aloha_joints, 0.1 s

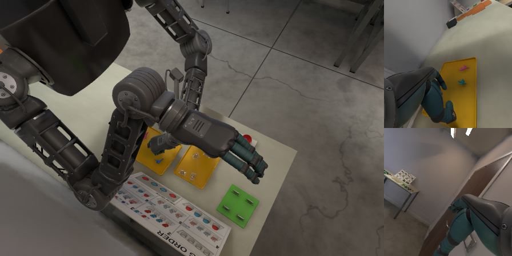R joints 48 13 -26 121 3 -98 30, 590 -119 523, 50 1 -87, 87 0 50, 96, tips 15 -12 123, 21 106 124, 4 106 125, -13 107 122. L joints 32 16 -73 91 72 -81 -78, 268 -53 39, -2 4 -100, 81 59 1, 18, tips 16 -24 107, 17 -70 108, 7 -44 74, -10 -40 66. Torso joints 468. Base. Camera 637 -288 995, -29 35 -89, 84 53 -7
[0.556, 0.271, -1.279, 1.596, 1.248, -1.422, -1.367, 0.19, 0.016, -0.024, 0.107, 0.017, -0.070, 0.108, 0.007, -0.044, 0.074, -0.010, -0.040, 0.066, 0.840, 0.227, -0.461, 2.104, 0.055, -1.707, 0.518, 1.00, 0.015, -0.012, 0.123, 0.021, 0.106, 0.124, 0.004, 0.106, 0.125, -0.013, 0.107, 0.122, 0.468, 0.000, 0.000, 0.000]

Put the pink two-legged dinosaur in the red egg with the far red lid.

[0.557, 0.269, -1.279, 1.594, 1.248, -1.422, -1.367, 0.19, 0.016, -0.024, 0.107, 0.016, -0.070, 0.108, 0.007, -0.044, 0.074, -0.010, -0.040, 0.066, 0.841, 0.228, -0.461, 2.103, 0.055, -1.706, 0.517, 1.00, 0.015, -0.012, 0.123, 0.021, 0.106, 0.124, 0.004, 0.106, 0.125, -0.013, 0.107, 0.122, 0.468, -0.042, 0.001, 0.002]
